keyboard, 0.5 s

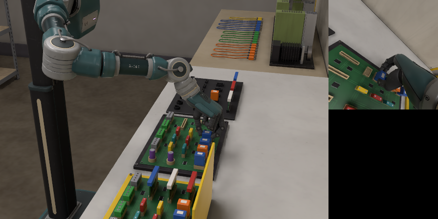R 133 635 1140, -2 100 -3, 97 1 -24, 22, tips 15 27 124, 23 64 125, 7 64 126, -10 43 56, -22 42 51. Base. Camera 697, 0 44 90, 100 0 0

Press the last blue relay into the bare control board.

> d1 x15 index 0 1 1
